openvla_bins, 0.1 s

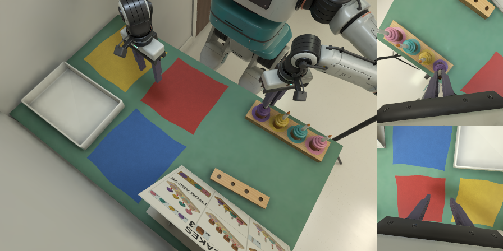R -131 -183 796, -1 36 93, -77 -60 23, 64. L 271 -79 783, 0 36 93, -98 17 -7, 11. Base. Camera 1590, 0 -37 -93

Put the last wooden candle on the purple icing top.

128 128 128 128 128 128 127 128 129 129 128 128 128 17 128 128 128
